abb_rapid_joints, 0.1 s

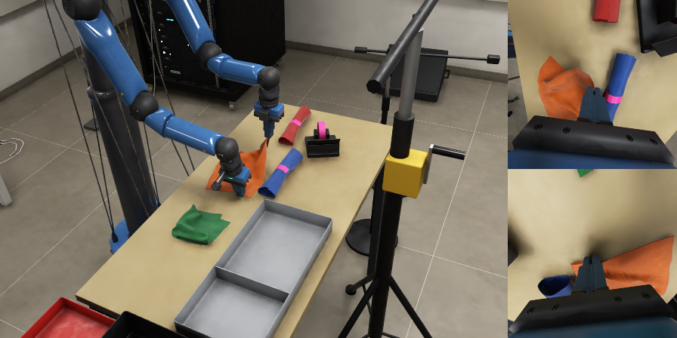R joints 1 20 62 15 -82 -93, 549 -168 18, 0 25 -97, -100 1 0, 4. L joints -20 28 72 1 -103 -71, 562 39 136, -5 0 -100, 100 -1 -5, 2. Torso joints 840. Base. Camera 1289 -1346 1165, -40 69 -60, 89 46 -6
T_ROB_R: MoveAbsJ [1.1,20.1,61.8,14.8,-82.3,-92.6], vmax, fine, tool0;
T_ROB_R: g_MoveTo 3.7;
T_ROB_L: MoveAbsJ [-19.8,28.2,71.6,0.9,-102.5,-70.5], vmax, fine, tool0;
T_ROB_L: g_MoveTo 1.9;
Set_torso [839.6];
Set_base [0.0,0.0,0.0];

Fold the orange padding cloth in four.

T_ROB_R: MoveAbsJ [1.1,20.5,61.0,14.9,-81.9,-92.8], vmax, fine, tool0;
T_ROB_R: g_MoveTo 5.7;
T_ROB_L: MoveAbsJ [-19.8,28.3,71.5,0.9,-102.5,-70.5], vmax, fine, tool0;
T_ROB_L: g_MoveTo 0.0;
Set_base [0.0,-0.1,0.0];
